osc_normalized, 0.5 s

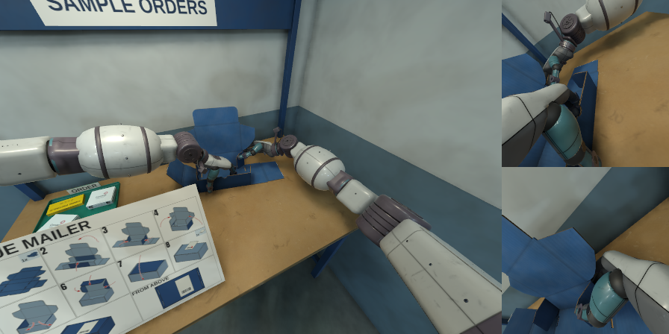R 909 92 70, -34 89 -29, 92 25 -31, 43, tips 22 28 152, 30 94 154, 6 89 154. L 746 161 27, -4 5 -100, -71 70 6, 100, tips 21 2 153, 30 -118 155, 6 -118 155. Base. Head 3 40. Camera 224 5 567, 77 4 -64, 5 -100 0

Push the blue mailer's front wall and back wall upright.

[-0.025, -0.020, 0.044, -0.041, 0.136, -0.004, -0.41, -0.003, -0.075, 0.006, -0.001, 0.119, 0.004, 0.006, 0.144, -0.001, 0.000, 0.000, 0.000, 0.000, 0.000, 0.000, -0.64, 0.004, -0.025, 0.005, 0.000, 0.026, 0.005, 0.004, 0.052, -0.002, 0.000, 0.000, 0.000, 0.000, 0.000]
